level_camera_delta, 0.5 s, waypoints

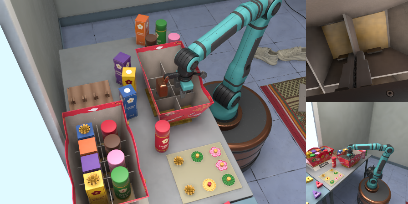R 145 1103 957, 0 100 0, 28 0 -96, 2. Base. Camera 1188, 0 77 64, 100 -1 0

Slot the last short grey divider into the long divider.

R500500500500500500519 B500500500
